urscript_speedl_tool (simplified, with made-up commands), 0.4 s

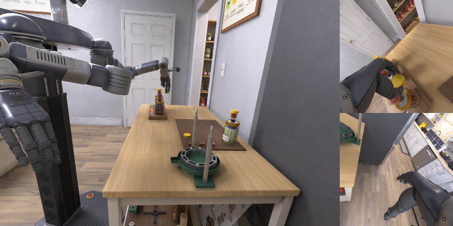R -280 197 315, 0 100 0, 87 0 -49, 96, tips 15 -12 123, 21 106 124, 4 106 125, -13 107 122, -28 104 102. L -13 189 1260, 0 100 0, -13 0 -99, 34, tips 15 -21 124, 24 -70 125, 6 -70 125, -10 -42 56, -22 -42 51. Base. Camera 406, 1 28 96, 100 -5 0

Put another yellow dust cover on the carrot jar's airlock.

right: speedl(in_tool([0.000, 0.000, 0.000, 0.00, 0.00, 0.00]), a=5)
right: rq_move(0)
right: set_thumb([0.000, 0.000, 0.000])
right: set_index([0.000, 0.000, 0.000])
right: set_middle([0.000, 0.000, 0.000])
right: set_ring([0.000, 0.000, 0.000])
right: set_little([0.000, 0.000, 0.000])
left: speedl(in_tool([-0.141, -0.162, -0.028, 0.00, 0.00, -0.51]), a=5)
left: rq_move(204)
left: set_thumb([0.000, 0.000, 0.000])
left: set_index([0.000, 0.000, 0.000])
left: set_middle([0.000, 0.000, 0.000])
left: set_ring([0.000, 0.000, 0.000])
left: set_little([0.000, 0.000, 0.000])
set_base([0.000, 0.000, 0.000])
